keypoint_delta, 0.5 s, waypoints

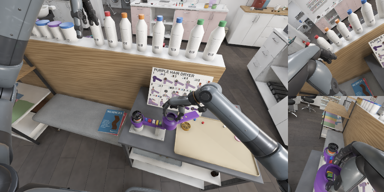R 137 528 333, -19 95 -23, -84 -3 54, 44, tips 17 13 124, 26 73 125, 6 74 124, -14 43 57. L -198 154 456, 0 100 0, -10 0 -99, 96, tips 17 13 122, 29 -106 123, 6 -107 125, -18 -107 121. Base. Camera 1625, 0 75 66, 100 0 0

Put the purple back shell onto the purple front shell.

R399465528462502518509501526t502520497i499487497m500492498r500499501 L500500500 B500500500
